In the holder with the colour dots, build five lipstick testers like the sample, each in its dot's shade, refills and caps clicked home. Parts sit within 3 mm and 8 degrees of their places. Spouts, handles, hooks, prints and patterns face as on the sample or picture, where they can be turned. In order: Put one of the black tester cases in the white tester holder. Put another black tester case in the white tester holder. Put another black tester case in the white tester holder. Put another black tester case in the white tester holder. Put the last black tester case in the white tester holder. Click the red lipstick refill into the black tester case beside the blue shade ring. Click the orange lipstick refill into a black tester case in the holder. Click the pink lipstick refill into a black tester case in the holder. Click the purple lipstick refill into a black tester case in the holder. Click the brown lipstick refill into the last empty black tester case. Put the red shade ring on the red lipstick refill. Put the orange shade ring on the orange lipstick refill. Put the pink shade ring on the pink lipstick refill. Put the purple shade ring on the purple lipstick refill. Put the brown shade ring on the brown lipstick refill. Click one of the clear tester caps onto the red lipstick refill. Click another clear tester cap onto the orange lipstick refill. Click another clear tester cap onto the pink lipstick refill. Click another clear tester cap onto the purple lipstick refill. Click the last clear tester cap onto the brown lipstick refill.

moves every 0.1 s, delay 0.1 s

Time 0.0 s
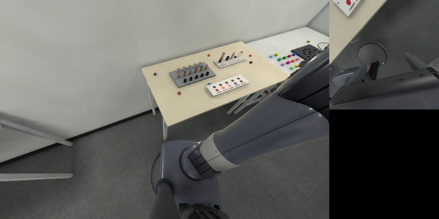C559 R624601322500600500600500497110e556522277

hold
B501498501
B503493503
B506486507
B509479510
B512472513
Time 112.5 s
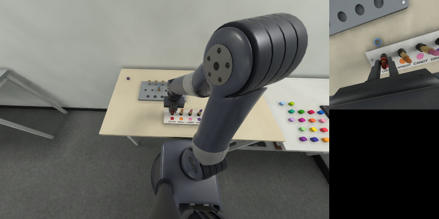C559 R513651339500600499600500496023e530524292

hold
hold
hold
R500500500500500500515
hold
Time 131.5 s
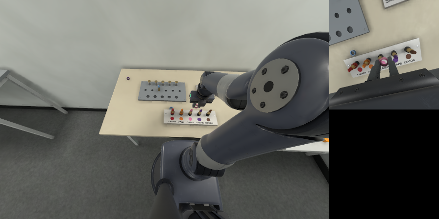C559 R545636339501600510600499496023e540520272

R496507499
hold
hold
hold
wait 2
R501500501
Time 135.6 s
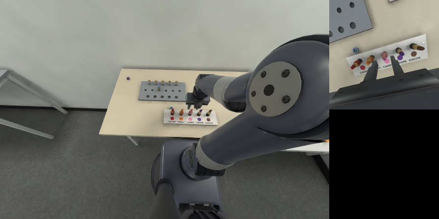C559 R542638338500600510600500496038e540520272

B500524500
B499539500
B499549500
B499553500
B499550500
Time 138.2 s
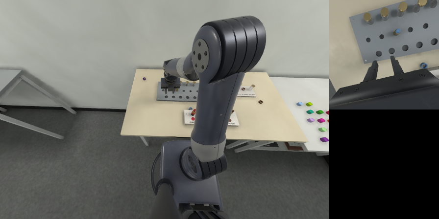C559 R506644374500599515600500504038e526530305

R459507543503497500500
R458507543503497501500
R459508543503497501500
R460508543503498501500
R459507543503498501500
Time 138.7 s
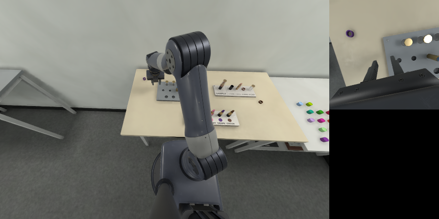C559 R483649398499598520600500509038e513544322

R460507542503497501500
R463508538503497501500
R469507532
R480507522502499500500
R489507513
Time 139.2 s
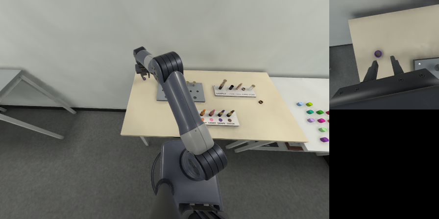C559 R462653419497597523599500513038e502567335

R496503505
R500500501500500501500
hold
hold
hold
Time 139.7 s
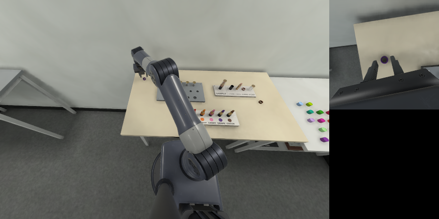C559 R459656423497597524599500514038e500573338

hold
R501498498
hold
R501498498
hold
hold
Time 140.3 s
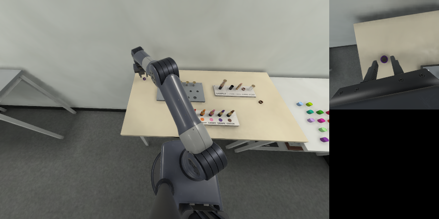C559 R459655422497597524599500514038e500572337

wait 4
R500506500
R500513500
R500516500
R500513499
R501507499
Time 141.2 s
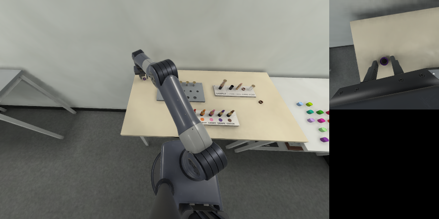C559 R459662423497597524599500514038e499575339

R501501499
hold
R501498499501500500462
hold
R501499499500500500500
hold
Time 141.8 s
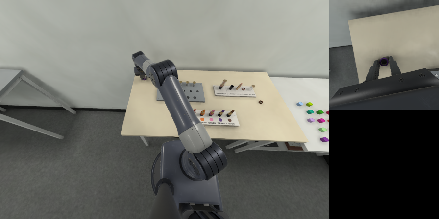C559 R459662423497597525599500514023e499575338

hold
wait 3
R501493499
R503485497
R512475492
R523471485500501500500
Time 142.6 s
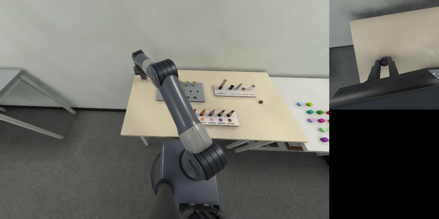C559 R460658422497597524599500514023e501570337

R536475476
R545484469500502500500
R550488467
R550490466499502500500
R550491466499502500500
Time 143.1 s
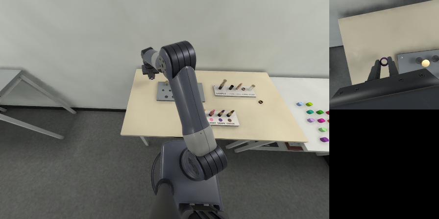C559 R479648410497597525599500512023e511550327

R551490466500502499500
R551490466500502499500
R550491466499502500500
R551491467499502500500
R551490467500502499500
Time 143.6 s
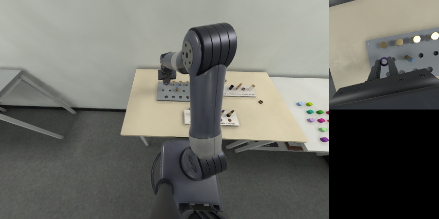C559 R509643390498597525600500507023e528532310

R550490466500502499500
R549490467500502500500
R550491467499502500500
R550491467499502500500
R550490467500503499500
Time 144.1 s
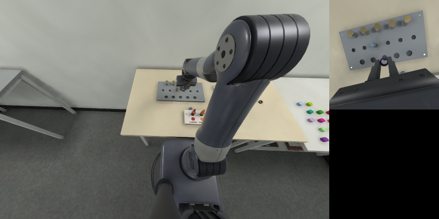C559 R536638372498597525600501504023e540524292

R550491468
R550491468499502499500
R550491468499502500500
R551490467500502500500
R551491467500502499500
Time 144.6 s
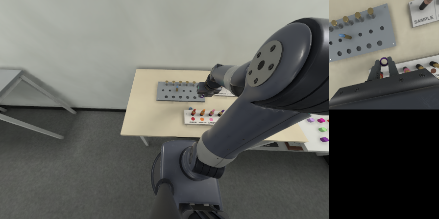C559 R564633354499597525600501500023e544520277

R550492468499502499500
R548495469499502500500
R539505476
R529516483500501499500
R517520491
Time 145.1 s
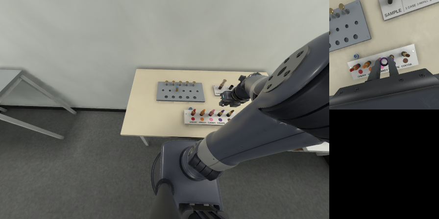C559 R587632338500597526600501497023e547520275

R507516497
R501509499
hold
hold
hold
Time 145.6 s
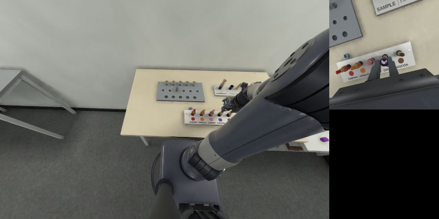C559 R590638337501597526600500497023e550521277

hold
hold
R500500501
hold
R500500501
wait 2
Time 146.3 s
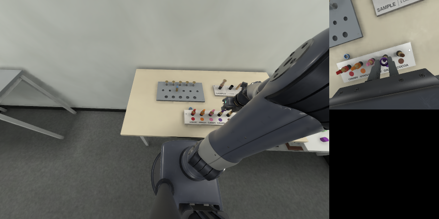C559 R590638337501597526600500497023e550521278

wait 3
R500505499
R499511499499500500500
R500516499
R500517500
R500518500
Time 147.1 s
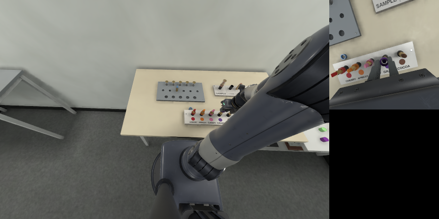C559 R590644337500597525600500497023e554522282

R500518500
R500516499
R500513499
R500507500
hold
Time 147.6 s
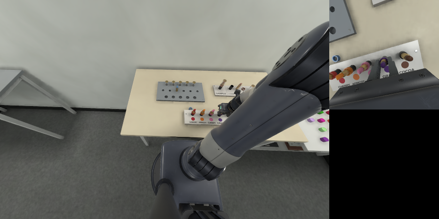C559 R590652337500597525600500497023e558524287

hold
R500500499500500500515
hold
R500500500
hold
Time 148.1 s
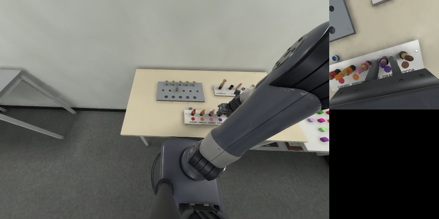C559 R590652337501597525600500497038e559524288

hold
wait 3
R500494500
R500485500
R500472499499500500500
R501462500498500500500
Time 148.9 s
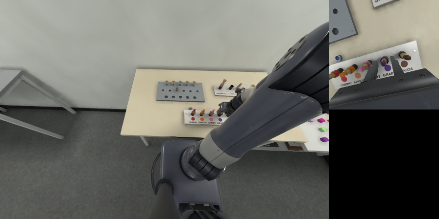C559 R590648337500597524600500497038e557523285

R507460502
R516466505498500500500
R530482510
R542499514498500500500
R549511517497500501500
